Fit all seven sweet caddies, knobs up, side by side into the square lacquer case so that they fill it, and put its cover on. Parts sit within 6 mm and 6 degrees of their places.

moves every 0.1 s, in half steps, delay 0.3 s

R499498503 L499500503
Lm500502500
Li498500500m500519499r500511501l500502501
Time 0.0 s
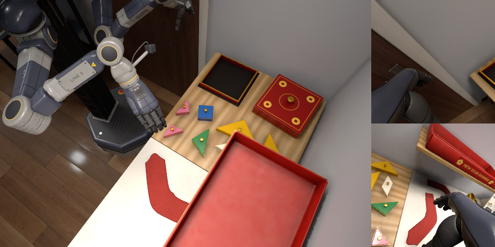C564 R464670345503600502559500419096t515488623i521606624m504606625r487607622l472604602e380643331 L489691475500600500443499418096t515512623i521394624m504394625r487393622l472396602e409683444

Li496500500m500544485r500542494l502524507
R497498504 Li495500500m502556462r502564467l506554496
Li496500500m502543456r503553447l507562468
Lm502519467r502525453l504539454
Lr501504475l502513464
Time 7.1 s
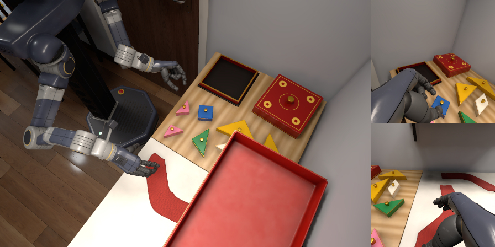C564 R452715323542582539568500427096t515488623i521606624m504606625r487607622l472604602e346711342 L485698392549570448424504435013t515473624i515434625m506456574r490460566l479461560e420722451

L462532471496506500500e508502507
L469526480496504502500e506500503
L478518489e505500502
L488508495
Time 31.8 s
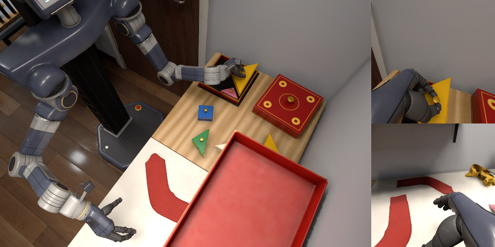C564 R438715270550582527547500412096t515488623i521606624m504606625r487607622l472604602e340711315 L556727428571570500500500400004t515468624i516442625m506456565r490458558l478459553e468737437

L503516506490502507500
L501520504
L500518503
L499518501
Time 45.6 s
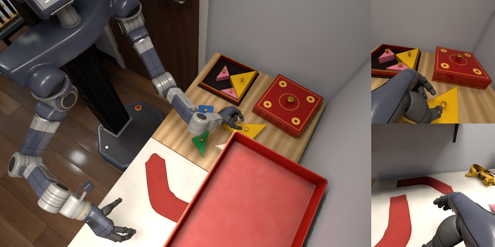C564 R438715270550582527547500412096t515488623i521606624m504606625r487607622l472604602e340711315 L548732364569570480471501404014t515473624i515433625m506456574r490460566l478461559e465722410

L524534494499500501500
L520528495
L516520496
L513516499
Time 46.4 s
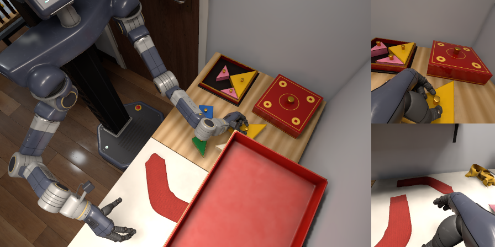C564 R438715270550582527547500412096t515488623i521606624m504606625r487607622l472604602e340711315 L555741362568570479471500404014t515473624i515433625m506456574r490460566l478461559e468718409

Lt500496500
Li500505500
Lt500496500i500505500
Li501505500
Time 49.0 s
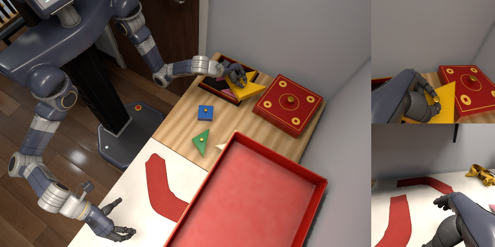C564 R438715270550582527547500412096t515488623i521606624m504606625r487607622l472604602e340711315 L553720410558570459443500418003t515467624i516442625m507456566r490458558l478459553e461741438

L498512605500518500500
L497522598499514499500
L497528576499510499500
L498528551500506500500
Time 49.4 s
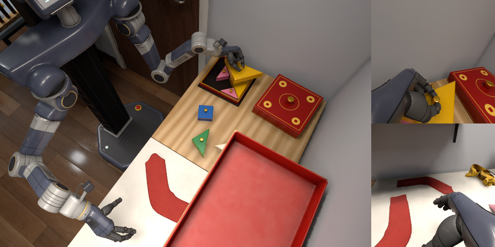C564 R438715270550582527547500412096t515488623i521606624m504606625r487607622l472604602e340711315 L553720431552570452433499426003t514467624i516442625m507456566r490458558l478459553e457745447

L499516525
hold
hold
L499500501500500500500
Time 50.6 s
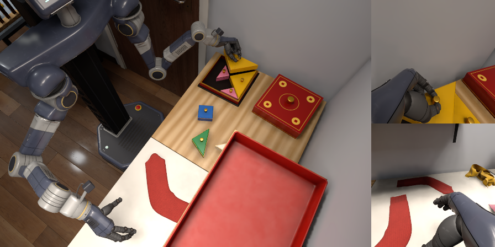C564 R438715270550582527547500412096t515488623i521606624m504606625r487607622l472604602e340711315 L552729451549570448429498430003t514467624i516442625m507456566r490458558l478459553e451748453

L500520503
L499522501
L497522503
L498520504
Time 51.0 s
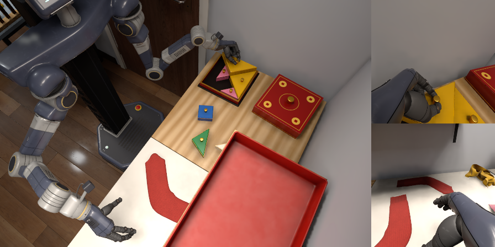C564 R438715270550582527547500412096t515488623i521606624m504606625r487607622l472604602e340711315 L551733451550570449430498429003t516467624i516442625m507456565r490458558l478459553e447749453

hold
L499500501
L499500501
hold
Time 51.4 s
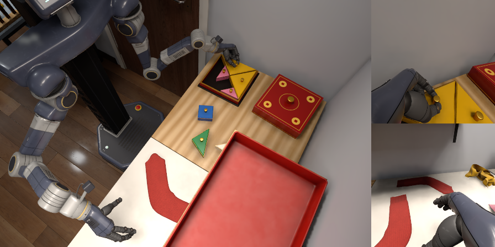C564 R438715270550582527547500412096t515488623i521606624m504606625r487607622l472604602e340711315 L551739451550570449430498429003t516467624i516442625m507456565r490458558l478459553e444749454

hold
hold
Lt500497499i500503499
L500498503t499500500i500500501
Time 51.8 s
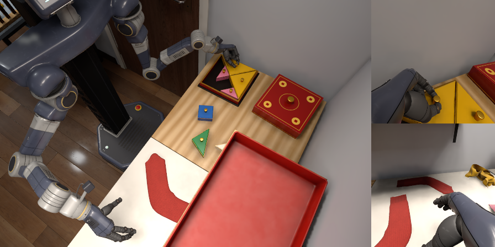C564 R438715270550582527547500412096t515488623i521606624m504606625r487607622l472604602e340711315 L551739451550570449430498429003t516467624i516442625m507456565r490458558l478459553e443749454

L500496503t500501500i500498500
Lt501502500i500497500
Lt501503500i500496499
L499492501t500505500i499493500m500500502r500500502l500500502
L499474501t500505500m500499504r500500503
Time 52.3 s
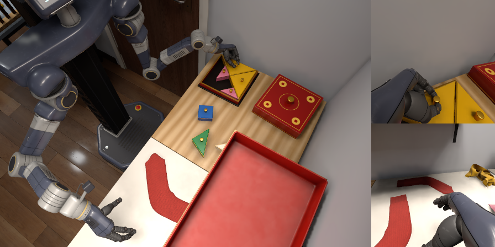C564 R438715270550582527547500412096t515488623i521606624m504606625r487607622l472604602e340711315 L552739451550570449430498429004t515468624i516441626m507456565r490458558l478459553e444749454

L495456494t500502500m500500504r500502506l501502503
L476450471m500500504l501502503
L456454446500498500500r500500502l500500503
L439472428r500500502l500500503
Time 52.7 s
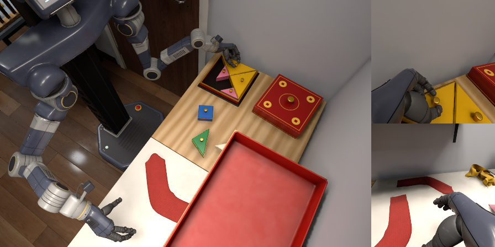C564 R438715270550582527547500412096t515488623i521606624m504606625r487607622l472604602e340711315 L551736451550570449430498429013t515473624i515434626m507456567r490458559l478459554e445749454

L431492419m499500502r500500502
L431500416500498500500r500501503
L431502416m500500502
L433500415m500500502l501500501
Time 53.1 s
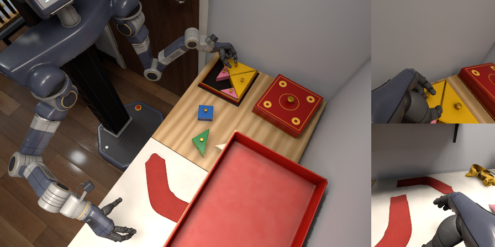C564 R438715270550582527547500412096t515488623i521606624m504606625r487607622l472604602e340711315 L543727440551570450431498428014t515473624i515433626m507456570r490459563l478460558e445749453

L433500415500500500500m500500502
L431502416500498500500
L431504416m500500501
L434508417500500500500
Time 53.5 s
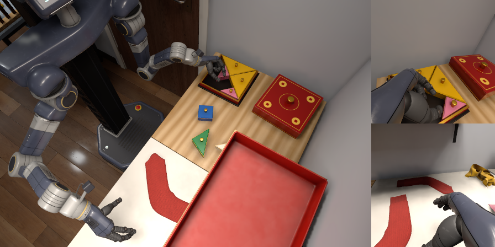C564 R438715270550582527547500412096t515488623i521606624m504606625r487607622l472604602e340711315 L528727421551570451432499427014t515473624i515433626m506456572r490460566l478461559e438750454

L437516422m500500501
L449520438500500500500
L464518457
L481510479
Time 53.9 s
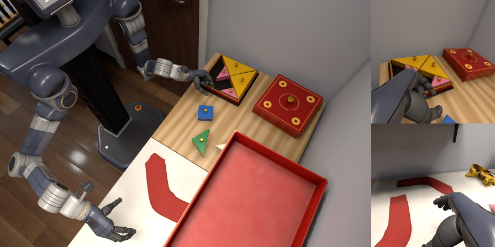C564 R438715270550582527547500412096t515488623i521606624m504606625r487607622l472604602e340711315 L516728405553570451433499426013t515473624i515433626m506456573r490460566l479461560e439750452

hold
hold
hold
hold
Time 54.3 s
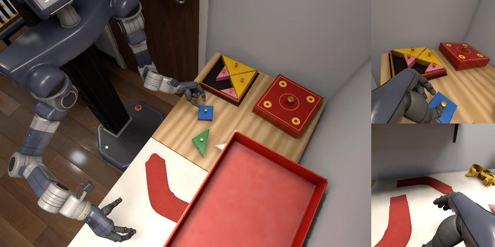C564 R438715270550582527547500412096t515488623i521606624m504606625r487607622l472604602e340711315 L506732392553570452433500426013t515473624i515433626m506456574r490460566l479461560e439749450

L510516493
L519532485
L519534485
L516528488
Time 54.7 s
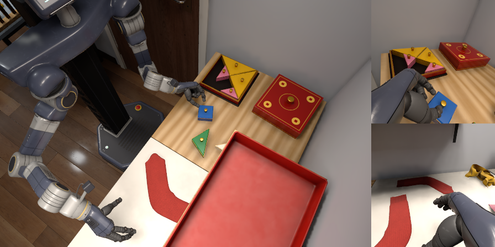C564 R438715270550582527547500412096t515488623i521606624m504606625r487607622l472604602e340711315 L506732392553570452433500426013t515473624i515433626m506456574r490460566l479461560e439749450

L513522491
L509516495
L504508499
hold
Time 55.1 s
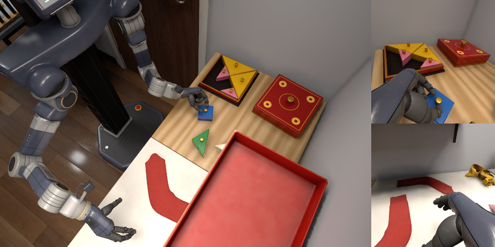C564 R438715270550582527547500412096t515488623i521606624m504606625r487607622l472604602e340711315 L509738389553570452433500426013t515473624i515433626m506456574r490460566l479461560e439749450

hold
Lt500496500i501506500
hold
Lt500496500i501507499
Lt499496500i500507499
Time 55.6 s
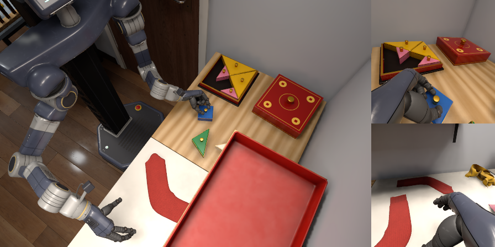C564 R438715270550582527547500412096t515488623i521606624m504606625r487607622l472604602e340711315 L511741387553570452433500426013t515473624i515433626m506456574r490460566l479461560e439750451

Li500506500
Lt500496500i500499500
L499500501t501497499i501502499m500500499r500500499l500500499
Lt501497499i501503498m500500497r500500497l500500498
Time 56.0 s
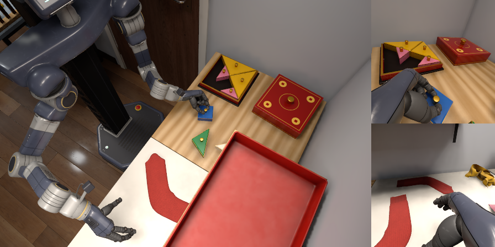C564 R438715270550582527547500412096t515488623i521606624m504606625r487607622l472604602e340711315 L511741387553570452433500426006t516469624i516439625m506456574r490460566l479461560e439750451

L500494503t501496499i501506498l500500497
L500472503m500500497r500500497
L503446506500498500500t500496499i500505499m500500497r500500497l500500498
L512426522503494500500m500500497r500499498l500499498e537488460
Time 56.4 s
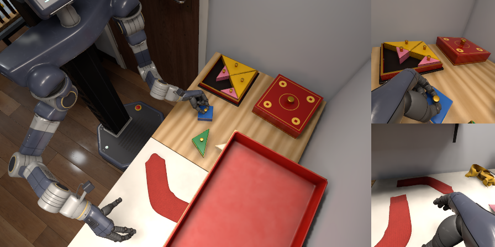C564 R438715270550582527547500412096t515488623i521606624m504606625r487607622l472604602e340711315 L511741387553570452433500426004t515467624i516441625m506456573r490460565l479461559e439750451

L525420542500490500500r500499498
L543442567500484500500
L553472584500480500500
L557490592500478500500t501495499m500500499
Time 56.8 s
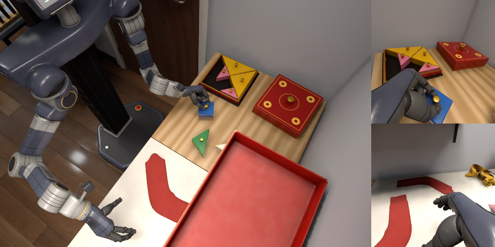C564 R438715270550582527547500412096t515488623i521606624m504606625r487607622l472604602e340711315 L512733388553570453433500425003t515467624i516442625m506456570r490460562l478461556e444748445

L557498592500478500500r500500499
L557502592500478500500l501500499
L554508586501478499500m500500499
L540518564500484497500
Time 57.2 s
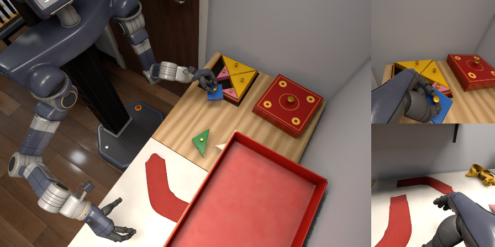C564 R438715270550582527547500412096t515488623i521606624m504606625r487607622l472604602e340711315 L521723403558571460443500418003t515468624i516442625m506456569r490459561l478460555e448747444

L524524541499490499500
L510518520
hold
hold
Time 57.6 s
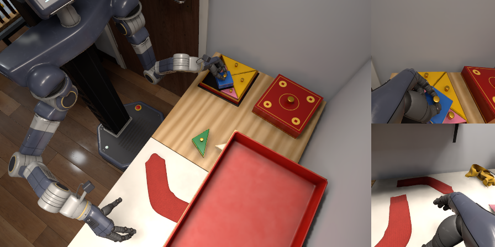C564 R438715270550582527547500412096t515488623i521606624m504606625r487607622l472604602e340711315 L534725423564570470458500409003t515467624i516442625m506456568r490459560l479460554e448747447

hold
L498508504499504501500
L498518504496508504500
L498520504
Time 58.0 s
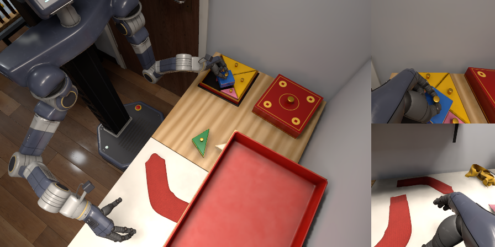C564 R438715270550582527547500412096t515488623i521606624m504606625r487607622l472604602e340711315 L536727426565570471460500409003t515467624i516442625m506456567r490459560l479460554e447748448

L498518504
L500520503
L500520503
L500520503
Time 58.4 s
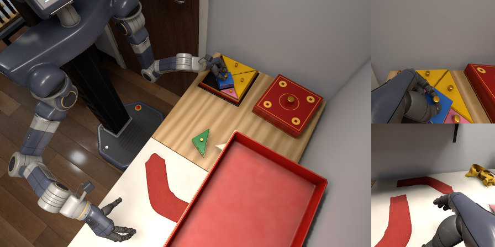C564 R438715270550582527547500412096t515488623i521606624m504606625r487607622l472604602e340711315 L536730426563571468456497410003t515467624i516442625m506456567r490459560l479460554e445749450

L500520503
L498520504
L498518504
L500510503
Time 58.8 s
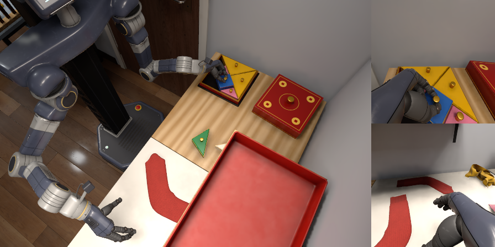C564 R438715270550582527547500412096t515488623i521606624m504606625r487607622l472604602e340711315 L536735426563571468456497410003t515467624i516442625m506456567r490459560l479460554e442749452

hold
hold
hold
L500498503t501497499i501502499
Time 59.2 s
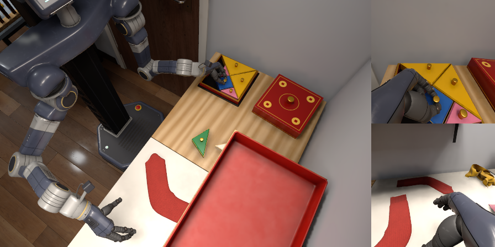C564 R438715270550582527547500412096t515488623i521606624m504606625r487607622l472604602e340711315 L536739426563571468456497410003t515467624i516442625m506456567r490459560l479460554e440750453

Lt500499500i500501500
L500496503t500502500i500498500
Lt500503500i499497500
Lt500504500i499496500
L499494501t500505500i499493500m500500502r500500502l500500501
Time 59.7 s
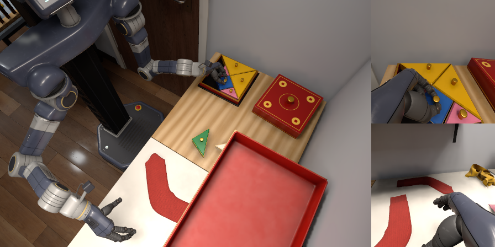C564 R438715270550582527547500412096t515488623i521606624m504606625r487607622l472604602e340711315 L536739426563571468456497410004t515467624i516441625m506456567r490459560l479460554e440750453

L499478501t500503500m500501503
L497460497500502500500i500496500m500501505l500500502
L487450477500506500500i500499500r500500502
L472450452500512500500r500500502l500500502
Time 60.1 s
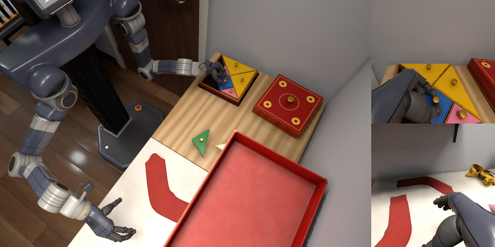C564 R438715270550582527547500412096t515488623i521606624m504606625r487607622l472604602e340711315 L536738426563571468456497410009t515471624i515438625m506456567r490459560l479460554e440750453

L463470431500516500500m500500502r500500502
L458490419500518500500r500500502l500500502
L455500416500520500500r500500502
L455500416500522500500
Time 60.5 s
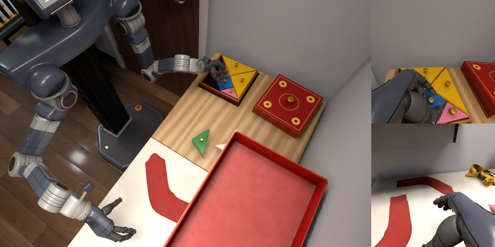C564 R438715270550582527547500412096t515488623i521606624m504606625r487607622l472604602e340711315 L533728420561571465452498412013t515473624i515433626m507457572r490459563l478460556e445748448

L457500415500522500500l500501501
L455500413500520500500
L454500415499520499500
L455498416500522497500l501501501
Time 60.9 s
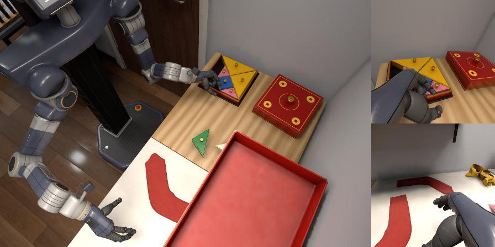C564 R438715270550582527547500412096t515488623i521606624m504606625r487607622l472604602e340711315 L523727401556571456440498420013t515473624i515433626m507457574r490459565l478460558e446748445

L455500416500522500500
L457504415500520500500
L457510418500518500500
L459514423499516499500
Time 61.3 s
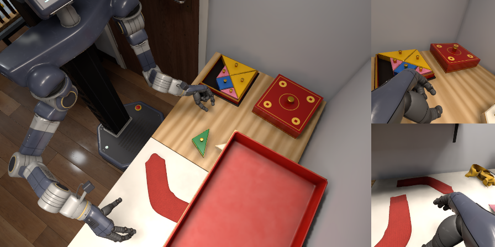C564 R438715270550582527547500412096t515488623i521606624m504606625r487607622l472604602e340711315 L514727382549570449428499430013t515473624i515433626m507457574r490459565l478461559e447746440

L467516441499512499500e506494483
L478514461500508500500
L489510483
hold
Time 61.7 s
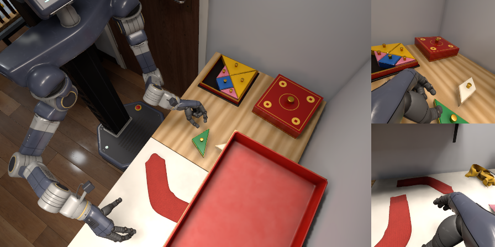C564 R438715270550582527547500412096t515488623i521606624m504606625r487607622l472604602e340711315 L505729363542570443420500441013t515473624i515433626m507457574r490459566l479461560e448744434

hold
L500498503
hold
hold
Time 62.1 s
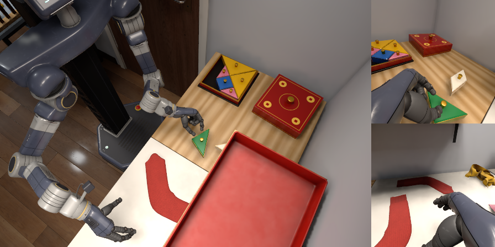C564 R438715270550582527547500412096t515488623i521606624m504606625r487607622l472604602e340711315 L501732357540571442418500443013t515473624i515433626m507457574r490459566l479461560e448744433

L507516493
L513530482499502499500
L515532481
L512526484
L509520486
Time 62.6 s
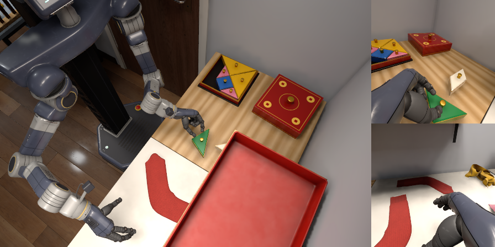C564 R438715270550582527547500412096t515488623i521606624m504606625r487607622l472604602e340711315 L503734355540571441417500444013t515473624i515433626m507457574r490459566l479461560e448744433

L506516492
L503508497
hold
hold
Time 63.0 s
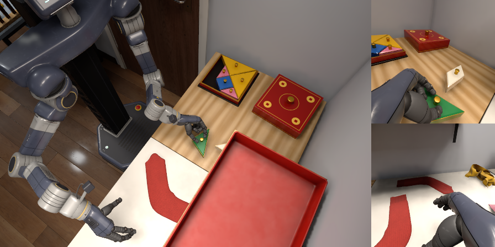C564 R438715270550582527547500412096t515488623i521606624m504606625r487607622l472604602e340711315 L505740351540570441417500444013t515473624i515433626m507457574r490459566l479461560e449744433

Lt500496500i500505500
Lt500495500
Lt500495500i500506500
Lt500496500i501506500
Lt500496500i501506500
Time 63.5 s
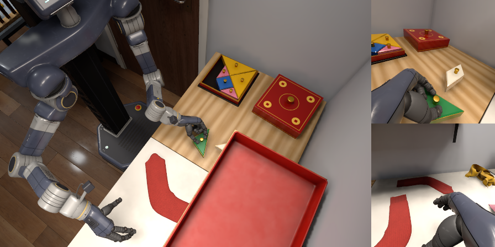C564 R438715270550582527547500412096t515488623i521606624m504606625r487607622l472604602e340711315 L506741351540570441417500444010t515472624i515435626m507457574r490459566l479461560e449744433

Lt500496500i500502500
Lt500497499i500504499l500500499
Lt501496498i501506498m500500498r500500498l500500498
L500494503t500494498i501508498m500500497r500500497l500500497
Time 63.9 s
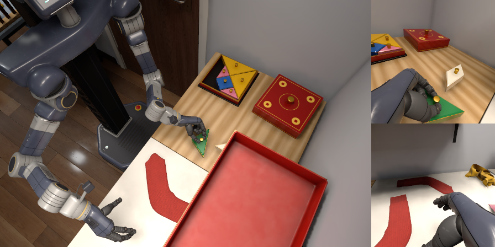C564 R438715270550582527547500412096t515488623i521606624m504606625r487607622l472604602e340711315 L506741351540570441417500444004t515468625i516440626m507457574r490459566l479461560e449744433

L500472503m500500497
L500446506499498499500t501493499m500500497r500500497l501499498
L503426524500496500500m500500497r500500497l501499498
L509420549500492500500m500500497
L514442577500488500500t501493498r500499498l500499498
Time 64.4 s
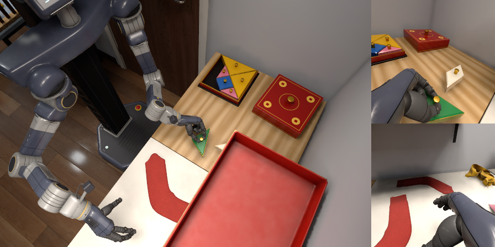C564 R438715270550582527547500412096t515488623i521606624m504606625r487607622l472604602e340711315 L506738351540570441417500444003t514467624i516442626m507457571r490459563l479461557e449743432

L516470597500486500500m500499498
L517490607500484500500
L518498608500482500500
L518500608500482500500
